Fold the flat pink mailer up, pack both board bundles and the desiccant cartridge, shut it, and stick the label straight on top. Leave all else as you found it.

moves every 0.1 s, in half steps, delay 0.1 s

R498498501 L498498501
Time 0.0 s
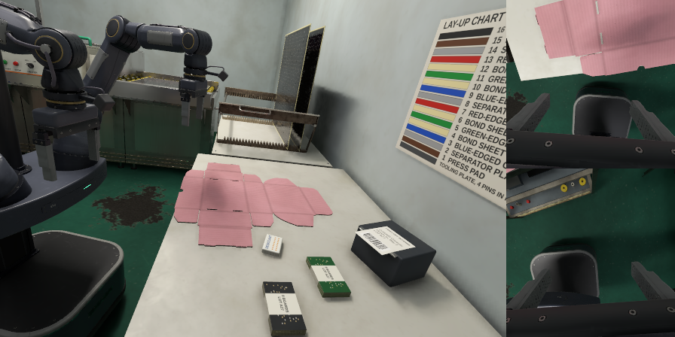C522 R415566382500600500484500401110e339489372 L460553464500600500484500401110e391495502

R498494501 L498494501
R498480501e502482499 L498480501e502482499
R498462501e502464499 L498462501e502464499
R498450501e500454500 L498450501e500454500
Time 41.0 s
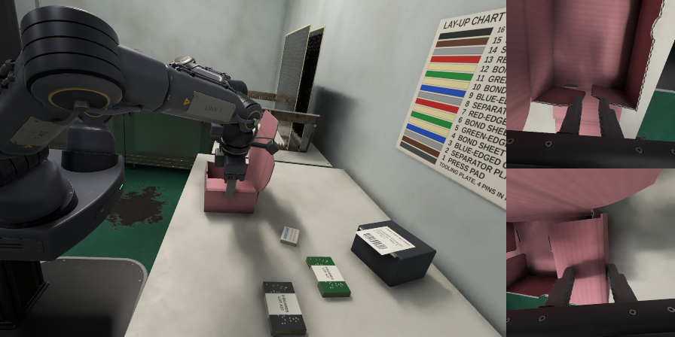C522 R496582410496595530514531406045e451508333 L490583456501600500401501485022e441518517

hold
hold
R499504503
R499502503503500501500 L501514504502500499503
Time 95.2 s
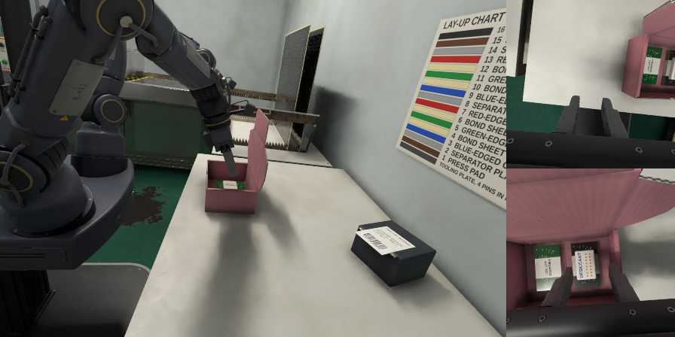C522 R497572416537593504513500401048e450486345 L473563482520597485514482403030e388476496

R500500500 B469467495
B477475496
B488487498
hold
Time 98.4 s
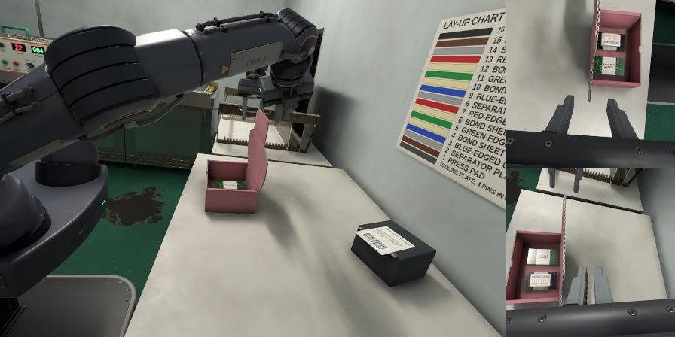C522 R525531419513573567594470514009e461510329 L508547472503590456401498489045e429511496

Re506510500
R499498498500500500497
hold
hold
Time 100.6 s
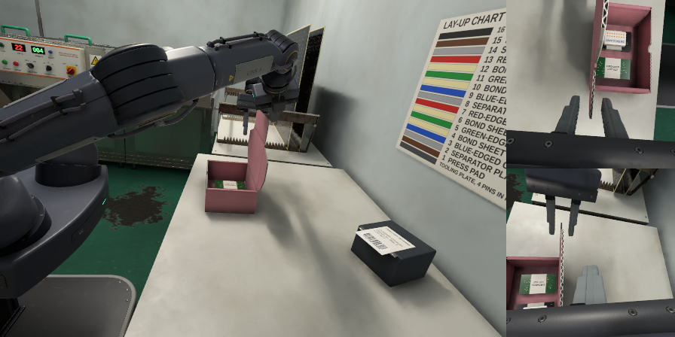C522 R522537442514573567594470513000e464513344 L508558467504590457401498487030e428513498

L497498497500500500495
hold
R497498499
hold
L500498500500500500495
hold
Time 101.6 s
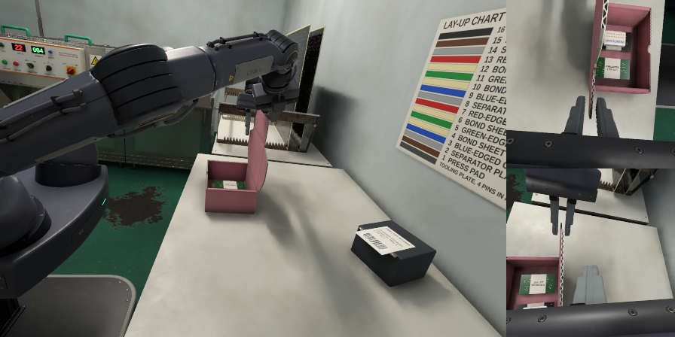C522 R522537442514573567594470513000e464513344 L508558467504590457401498487015e428513498

L497498499500500500497
hold
L497498499500500500497
hold
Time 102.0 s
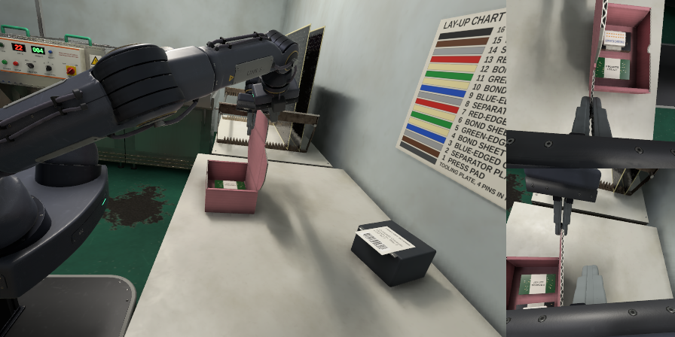C522 R522537442514573567594470513000e464513344 L508558467504590457401498487003e428513499

hold
R484498497 L499498498500500500505
R471498494
R462494493
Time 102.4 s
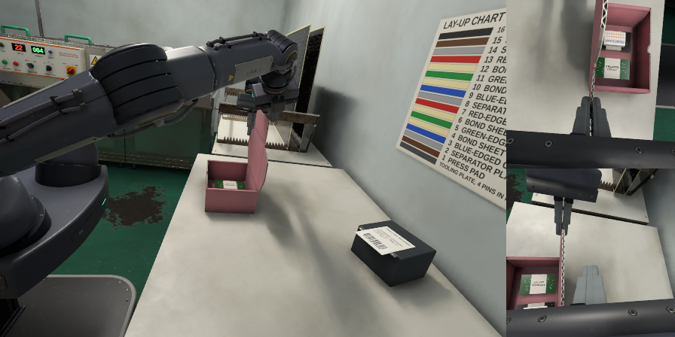C522 R521537442514573567595470513000e464513344 L508558467504590457401498487002e428513498

R458492492
R456494493
R454500493e491492471 L497498499
R458508492
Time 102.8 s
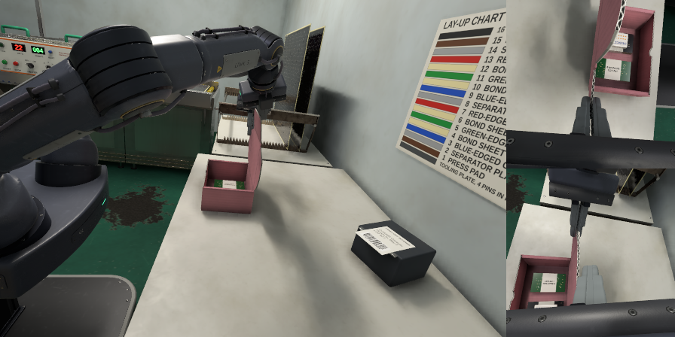C522 R513536440514573567594470513000e461509337 L508558467504590457401498488002e428513498

R460516492
R464526492
R467534494498498501500
R477540493
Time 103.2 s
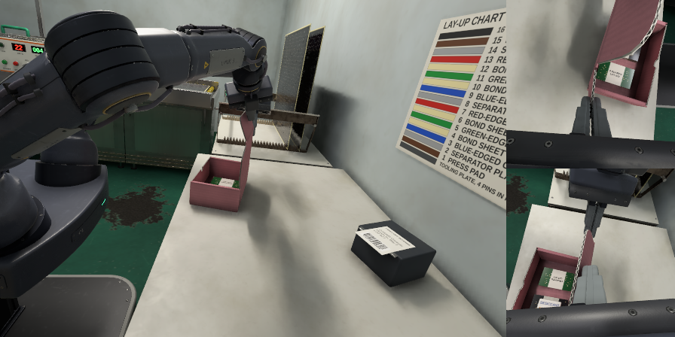C522 R505539440515572568594469512000e459507332 L508558467504590456401499488002e428513499

R483546493
R493544492
R500536492
R500522492
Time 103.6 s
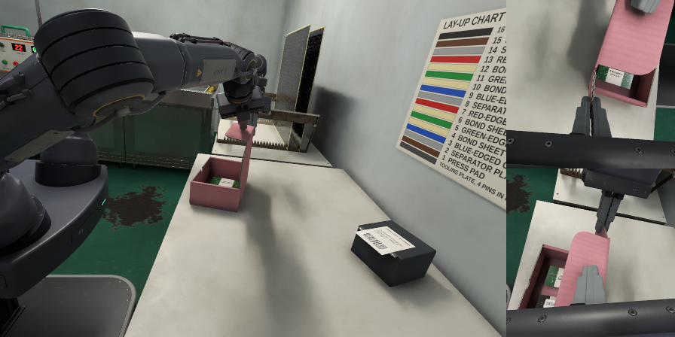C522 R501546440514572568594469513000e459507329 L508558467504590456401499488002e428513498

R502506493
R516468497
R531432492498500501540
R535432466500500500540
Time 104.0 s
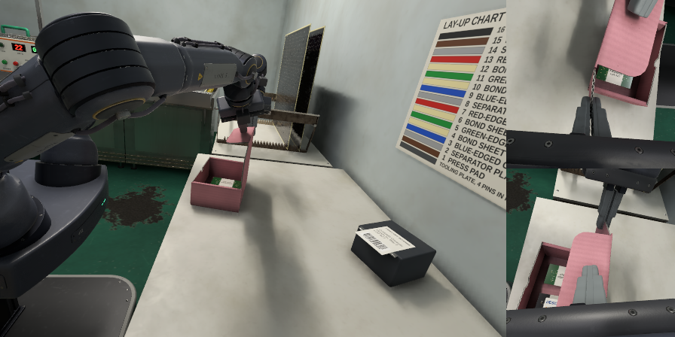C522 R502546439514573567594470513000e459508329 L508558467504590457401498487002e428513498

R534458433500500500540
R526482408499500498540e488508443
R517494398499500498540e485510431
R513498395500500500529
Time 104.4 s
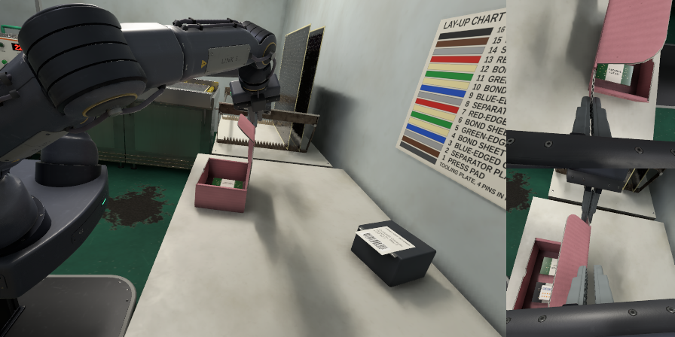C522 R509536427514573567594470513016e457507324 L508558467504590457401498487002e428513498

R515504399497500503500
R521522412484500515500
R529540424470502530500
R530548442462502539500
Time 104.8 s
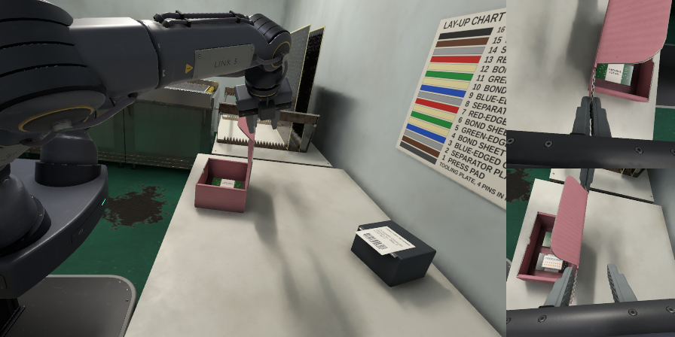C522 R513538406511576563596474514045e454508313 L508558467504590457401498487002e428513498

R525544459463502537500
R512528477476502522500
hold
R497500499
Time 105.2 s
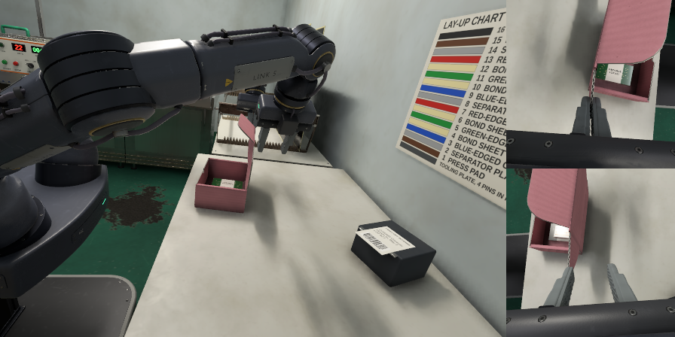C522 R519546396492589544599501516045e461512326 L509558467503590457401498488002e428513498

hold
hold
hold
R498498501
R499498503
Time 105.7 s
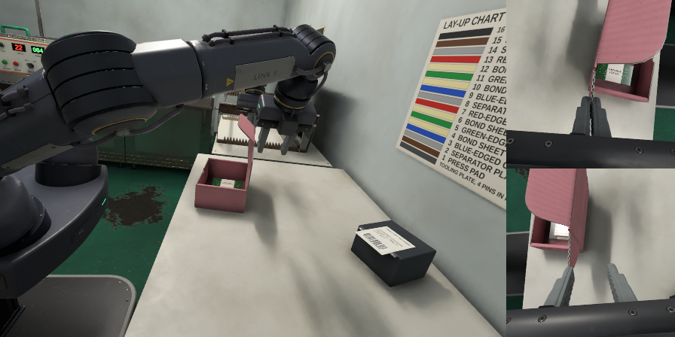C522 R519547396492590543599502516045e461512327 L508558467504590457401498487002e428513498

hold
hold
hold
R475508499500512500495
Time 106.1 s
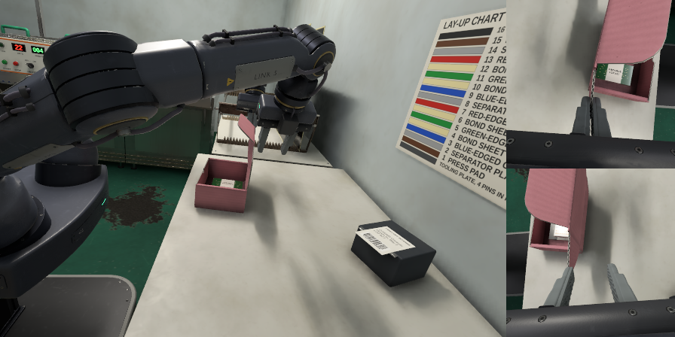C522 R519547396492590543599502516045e461512327 L508558467504590457401498487002e428513498

R453518502499522498500
R450530507499522498500e472484450
R461540516502516499500
R481540519503508501495
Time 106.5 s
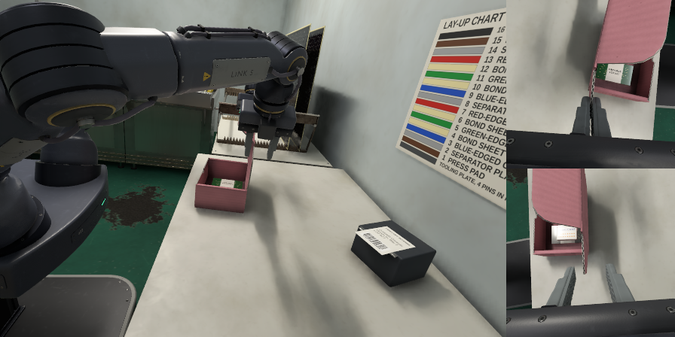C522 R511552398498590543600501502040e456508319 L508558467504590457401498487002e428513498

R492536515
R497522509500500500495
hold
hold
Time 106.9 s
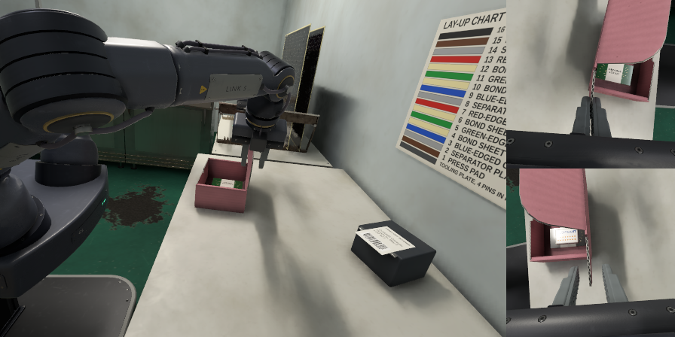C522 R509558401499590544600501500031e456509317 L508558467504590457401498487002e428513498

R500498500500500500495
R500498500
R497498499500500500495
R497498499
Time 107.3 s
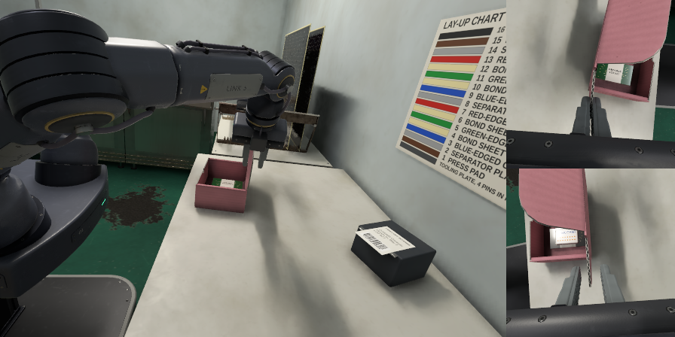C522 R509558401499590544600501500021e457509318 L508558467504590457401498487002e428513498

R497498499500500500495
hold
R499498498500500500495
hold
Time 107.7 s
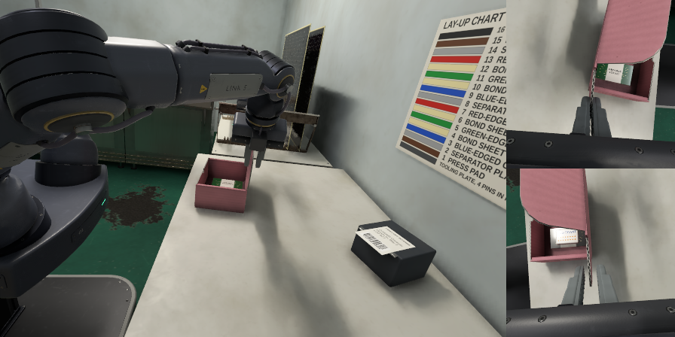C522 R509558401499590544600501500011e456509317 L508558467504590457401498487002e428513498

R498500501500500500497
hold
R497498499500500500497
hold
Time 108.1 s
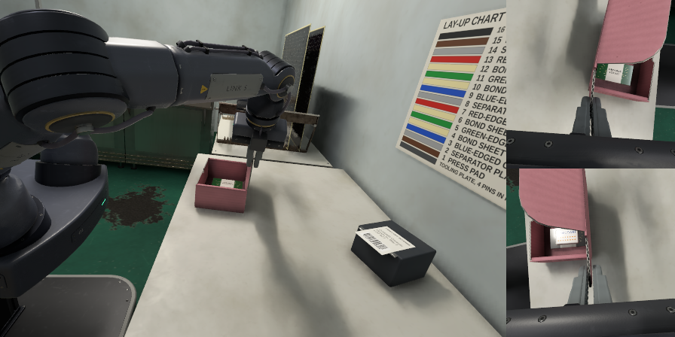C522 R509558401499590544600502500003e457509318 L508558467504590457401498487002e428513498

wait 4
R499496498
hold
hold
hold
R489496497501524497500 L491498497501478497500e474490517
R479496500501546496500 L482498495501458496500
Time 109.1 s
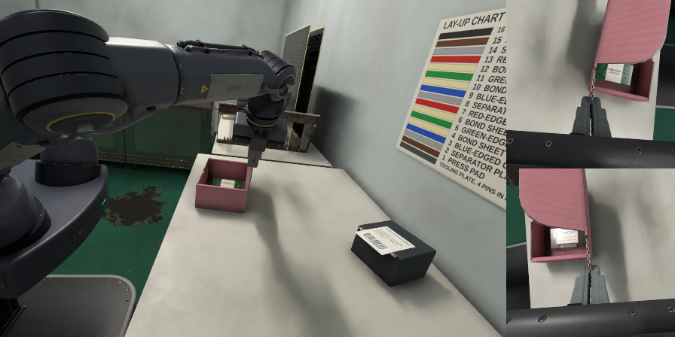C522 R509558401498590544600502500002e457509318 L508558467504590456401498487002e428513499

R473496502501556496500 L475498495500448494500
R476498505501556496500 L479500494501450496500
R479498507501558496500 L481500491501448497500
R480498508501556497500 L480500489499448498500
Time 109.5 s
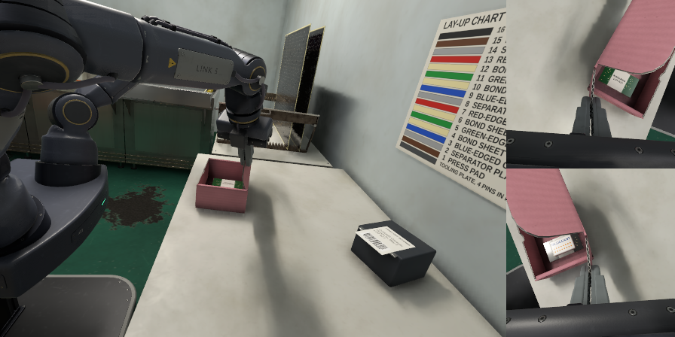C522 R505558401517589541593499464002e447499315 L505558466521589461411502455002e415505503

R480498510501556497500e468460531 L482500489499450498500
R480498510501556497500 L484500488499452498500
R483498512501556497500 L485500486499450496500
R483500514501556497500 L485500486499448496500
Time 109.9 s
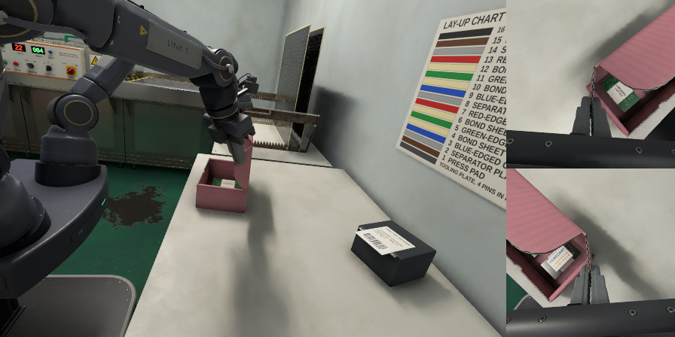C522 R501558404535588531570497429002e438489321 L501558463537588471434503425002e404494499

R486500515503556497500 L486500483497450497500
R486500517504558499500 L488500483497450497500
R489500518504558499500 L490500482497448497500
R491500518505558496500 L490500482497448497500
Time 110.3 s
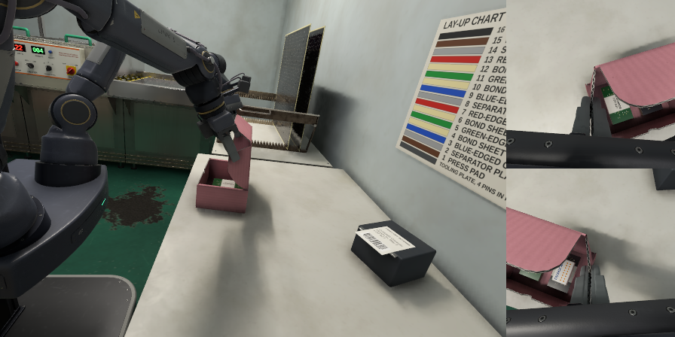C522 R498558407547587515536497407002e435483332 L499559460547587485466502406002e399486490

R493500517505556496500e515504554 L493500483495450497500
R495500516505550496500 L493500485494454495500
R488506510505532488500 L489506491496470487500
R482510502504512478500 L482510497499488475500
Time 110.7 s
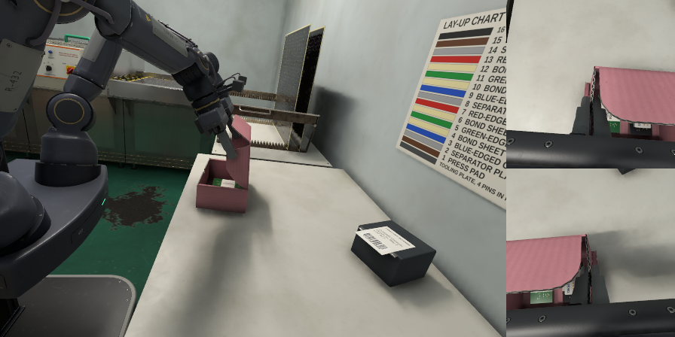C522 R497559411553585497495500400002e437484344 L498559457552585501502500400002e398481482

R477512499500502473500 L478512503499496471500
R479512498500500473500 L480514502500498473500
R480514498501500475500 L482514502499498475500
R484512497500500479500 L484514501500498479500
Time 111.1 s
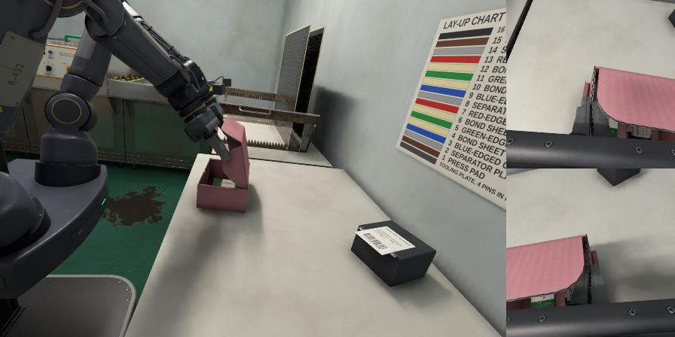C522 R493561412567574495490502400002e434481348 L494561456568573503507498400002e392478479

R486512496500502479500 L484514501500498481500
R487512498500502479500 L484516501500498481500e503508516
R487512498500502479500 L486516502498498482500e509514529
R489508497500500485500 L490510501498500486500
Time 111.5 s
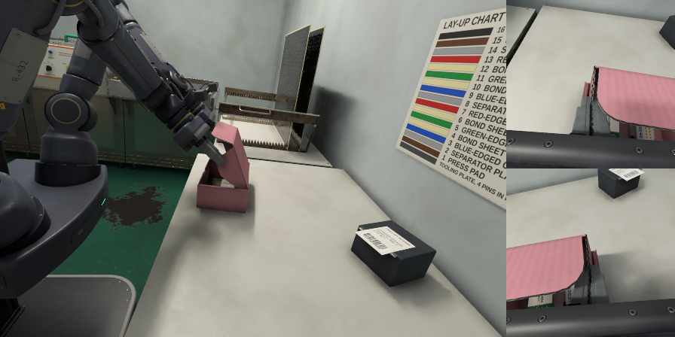C522 R491564412578562495491504400002e432481353 L491564456579562503506497400002e390477479

L494504500
hold
R499498498
L500500500500498500520
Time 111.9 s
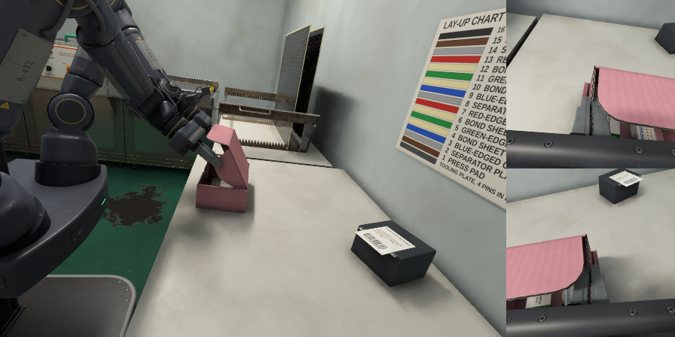C522 R489566412582557496492504400002e432481355 L490565456583556502506496400002e391479482

hold
hold
hold
L499500498
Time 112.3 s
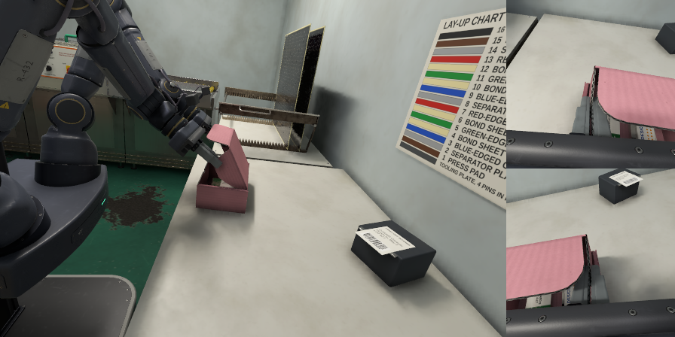C522 R490566412582557495492504400002e433481355 L490566457582556503506496400009e391479482

hold
L497498497500500500508
L479484500501502504500
L458468505502504508500
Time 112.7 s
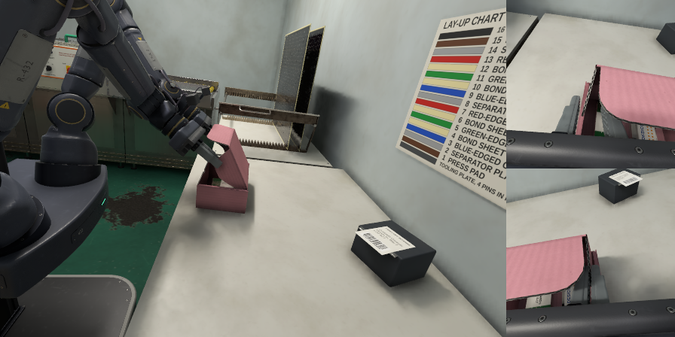C522 R490565412582557495492504400002e433481355 L490566456582557503506496400030e391479482

L459468509505506511500
L480482510507506515500
L495492512505508515500
L500494513505508515500
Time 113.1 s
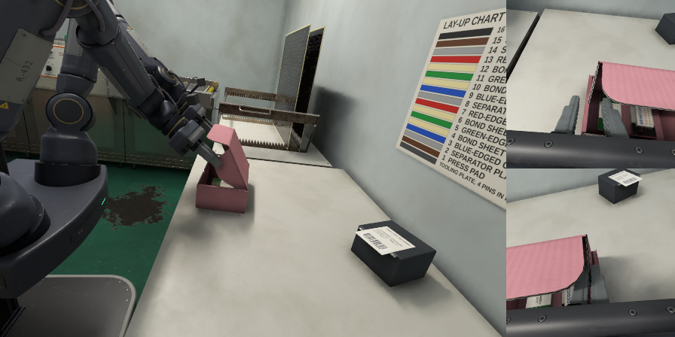C522 R489565412582557495491504400002e433481355 L483561458578563502503500400030e379475477

L500492513507508515500
L498494513507508515500
R497500499501500496500 L497494516508510519500
R497506497499498490500 L496492522510512524500
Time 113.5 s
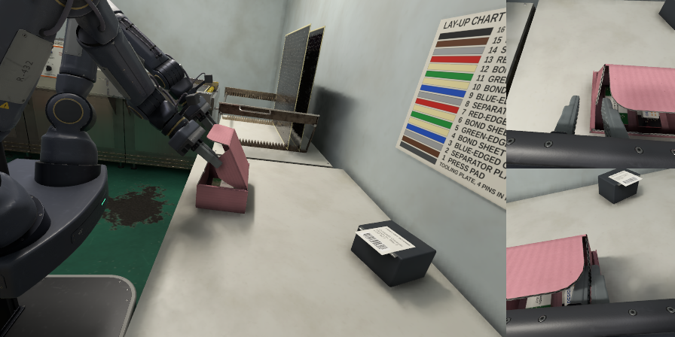C522 R489565412582557495491504400002e433481355 L483559461571571501497504400030e378475476

R494510494497496484500 L498492526512516532500
R492514494496496480500 L496488522513524536535
R491516497499498475500 L494478506515540535500
R491520497500500473500 L491470497517552535500
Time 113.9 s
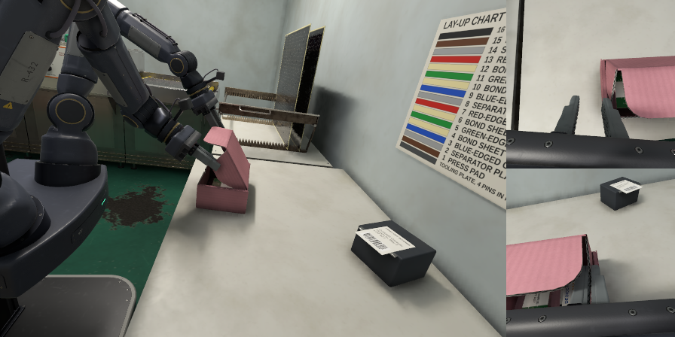C522 R488567411587549496494503400002e433482359 L483558467554584499484510402030e381476478

R489522499500500473500 L489468493520558536500
R491518499500500479500 L489470493520556536500
R493510498501500489500 L491470490520558536500
L495476483515558535540
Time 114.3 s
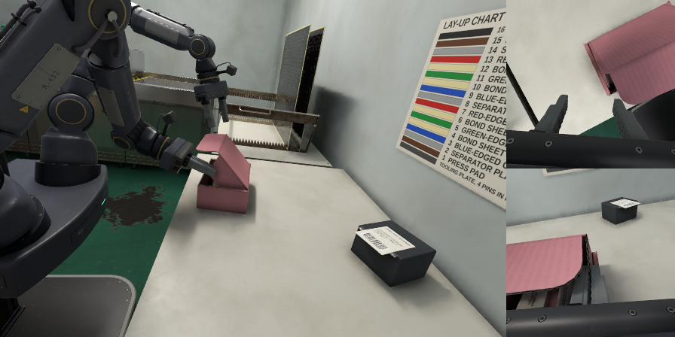C522 R487571411595530496495503400002e436487371 L481551466528596495444512418065e389478482

R497500499 L501488464510558532540
L509502447506560532531e595538508
L514510437501560531500
L518514431497560532500
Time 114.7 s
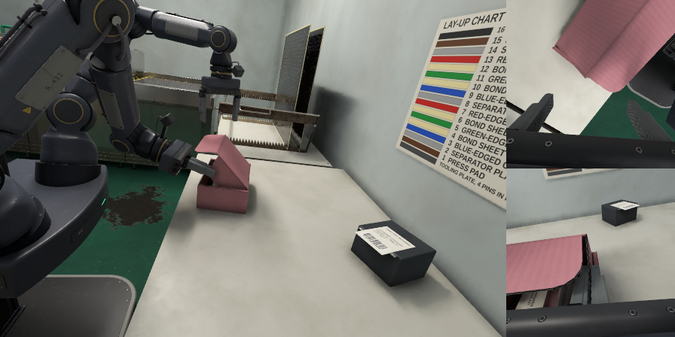C522 R487572411596529496495503400002e436488372 L482549459502600496413500451105e406484484

L517516428497560532500
L517522421498556528500
L513536414499536517500
L505544423499518511495
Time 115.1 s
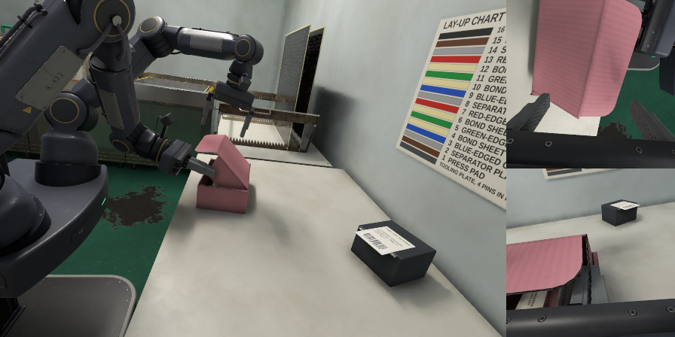C522 R487572411596529496495504400002e436488372 L486552444477597499403477493110e428495477

L499540456501508510500
L496532489501502510500
L494530500500498513496
L494526500499498511500
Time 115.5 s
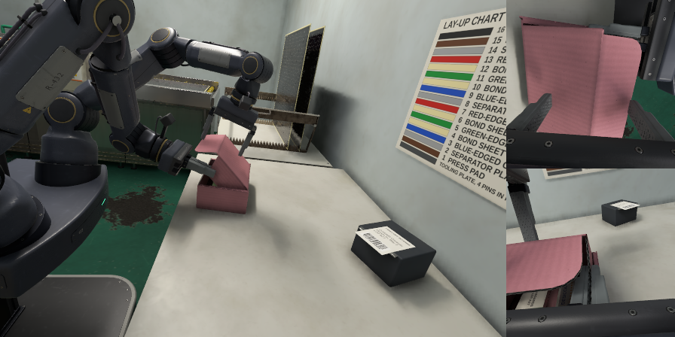C522 R487572411596529496495503400002e436488372 L487561434469595501405469502105e437501471

L497514499
hold
hold
L496504499501500502500
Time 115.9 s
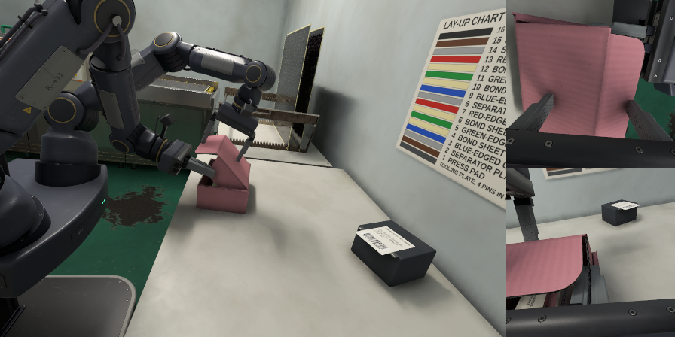C522 R486572411596529496495503400002e436488373 L487564434465594501406465501101e439503471

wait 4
R500502500
hold
hold
R500502500501500502520
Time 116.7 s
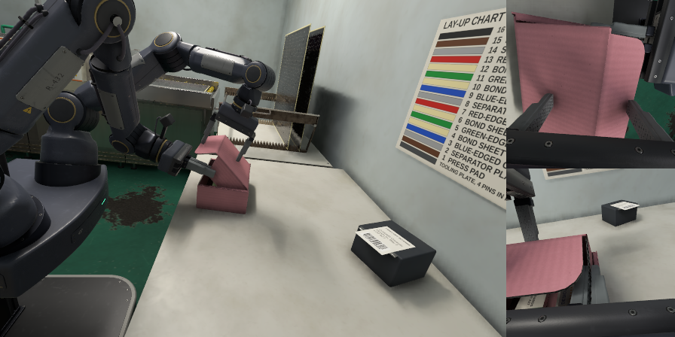C522 R486572411596529496495504400002e436488373 L487564434465594501406465501101e439503471

hold
hold
hold
hold
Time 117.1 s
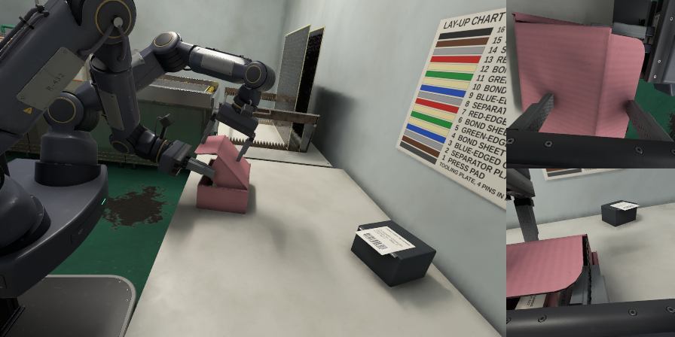C522 R486572411596529496495503400008e436488373 L487564434465594501406465501101e439503471

R499498498
R495496497501500502500
R472490490499498511500
R442482480499496523495
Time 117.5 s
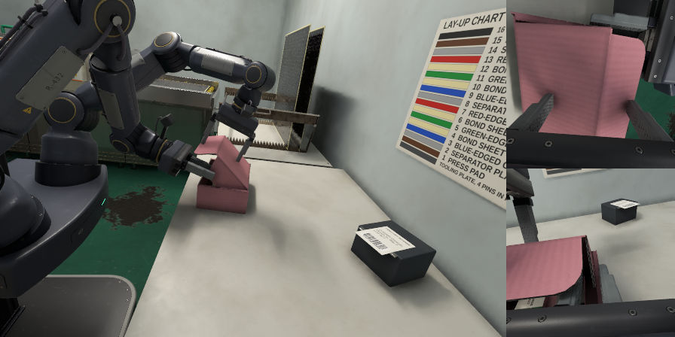C522 R486572411595531496495503400022e436488372 L487564434465593501407465501101e439503471

R447484464498496540500
R476494451497496558500
R500500448498496568500
R511500455500496567495
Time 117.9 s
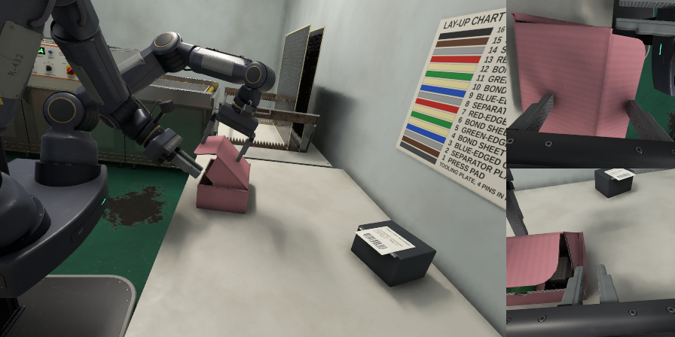C522 R478570402579561498497500400017e429479353 L487564434464593501407464501101e439503471

R520500462502496566500
R528500468506492565497
R542504479515478556500
R555508487526464544497e547540435
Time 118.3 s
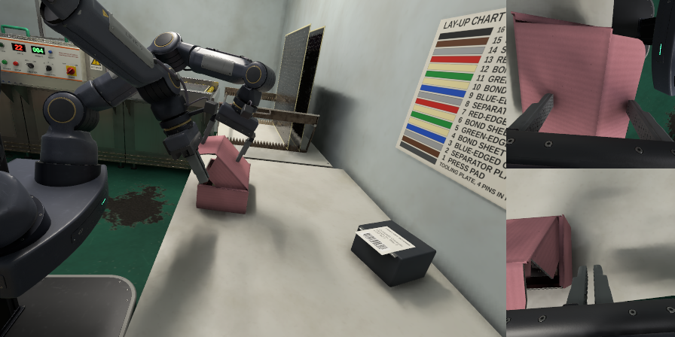C522 R483570395542591504502503400008e426478334 L487564434464593501407464501101e439503471

R563512493534458535500e565558432
R566512496539456532500e579578431
R569512499541454529500
R571512501539454525500
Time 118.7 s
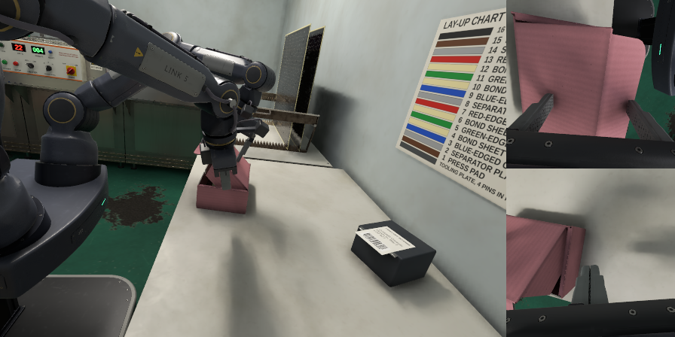C522 R497572394511593536527532409000e438489320 L487564434464593501407464501101e439503471

R573514519531464520500
R576518541521476512500
R563524568510488505500
R545530582
